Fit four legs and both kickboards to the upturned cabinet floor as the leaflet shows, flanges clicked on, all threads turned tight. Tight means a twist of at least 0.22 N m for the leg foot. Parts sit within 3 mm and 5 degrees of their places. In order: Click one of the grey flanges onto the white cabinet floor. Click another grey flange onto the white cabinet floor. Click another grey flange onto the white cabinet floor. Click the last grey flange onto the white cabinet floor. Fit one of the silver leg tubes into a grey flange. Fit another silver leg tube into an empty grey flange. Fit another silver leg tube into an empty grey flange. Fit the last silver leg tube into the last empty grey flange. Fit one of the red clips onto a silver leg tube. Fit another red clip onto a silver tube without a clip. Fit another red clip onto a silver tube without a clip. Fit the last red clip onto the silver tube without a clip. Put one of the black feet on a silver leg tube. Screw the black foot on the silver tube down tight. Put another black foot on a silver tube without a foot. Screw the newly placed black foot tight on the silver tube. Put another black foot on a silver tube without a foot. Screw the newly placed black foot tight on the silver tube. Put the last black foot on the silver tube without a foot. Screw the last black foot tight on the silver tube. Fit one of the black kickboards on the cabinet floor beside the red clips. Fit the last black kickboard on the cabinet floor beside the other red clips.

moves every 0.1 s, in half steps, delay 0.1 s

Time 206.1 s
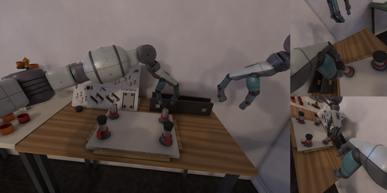C525 R592552367500600501441499581052t521522653i534594655m509594655e619531240 L532571398501600501401501485034t522470653i534414655m508416654e403544357

L503504491
hold
hold
hold
L500502500
L500504500
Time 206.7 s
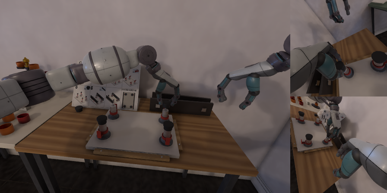C525 R592552367500600501441499581052t521522653i534594655m509594655e620531240 L532572397501600501401501485034t522470653i534414655m508416654e403545357

L500508500498500498500
L498510500
L498512500
L500512500
L500512500
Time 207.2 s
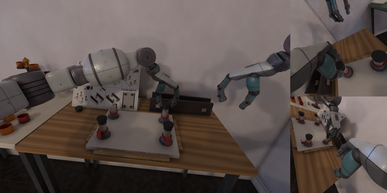C525 R592552367500600501441499581052t521522653i534594655m509594655e620531240 L532574397502600500401502485034t522470653i534414655m508416654e402546356

L500512500
L500512500
L500508500
Lt503474493i497516496m500510497
L500500500t504470491i497518495m500513496
hold
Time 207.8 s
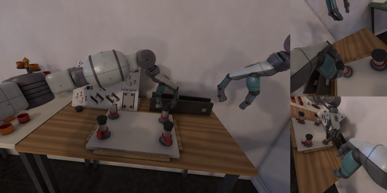C525 R592552367500600501441499581052t521522653i534594655m509594655e620531240 L532576397502600500401502484034t521469653i534414655m508415654e402548356

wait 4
Lt502484497i499509498m500507498
Lt500499500i500501500m500501500
Lt500501500i500499500m500499500
hold
Lt500500499i500499500m500499500
Lt500501500m500499500
Lt500504500i499496500m500496500
Lt500504500i499496499m500496499
